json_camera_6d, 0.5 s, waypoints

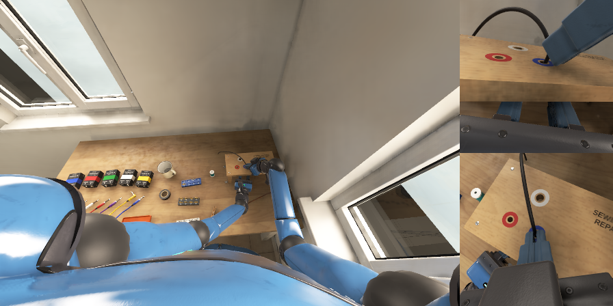R 104 77 881, -44 8 89, 73 -55 41, 3. L 90 107 932, 14 -79 59, 99 11 -9, 34. Base. Camera 1652, 0 -60 -80
{"right": {"position": [0.104, 0.077, 0.881], "rotation": [-0.525, -0.831, -0.186, 0.728, -0.551, 0.408], "gripper": 0.003}, "left": {"position": [0.090, 0.107, 0.932], "rotation": [-0.006, -0.600, -0.800, 0.990, 0.111, -0.090], "gripper": 0.034}, "base": [0.000, 0.000, 0.000]}

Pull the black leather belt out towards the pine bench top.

{"right": {"position": [0.104, 0.077, 0.880], "rotation": [-0.525, -0.830, -0.185, 0.728, -0.551, 0.408], "gripper": 0.000}, "left": {"position": [0.091, 0.103, 0.935], "rotation": [-0.005, -0.601, -0.799, 0.990, 0.111, -0.090], "gripper": 0.000}, "base": [0.000, 0.000, 0.000]}
